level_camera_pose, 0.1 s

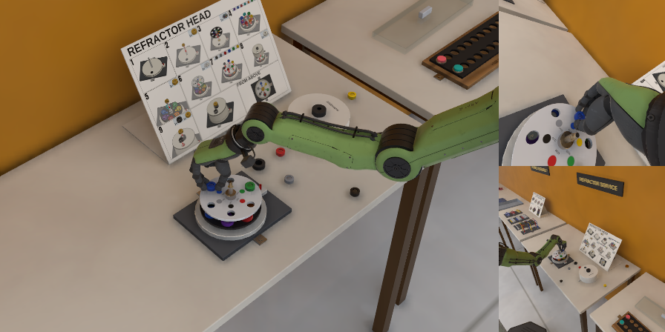R -72 1204 1168, -1 100 -1, -96 -1 28, 15, tips 15 31 124, 23 61 126, 6 62 125, -10 43 56. Base. Camera 1286, 1 70 71, 100 -1 0
R482801542499600499404499528015t500500500i500500500m500500500r500500500 B500500500

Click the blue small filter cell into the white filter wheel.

R482801542500600500404500527014t500499500
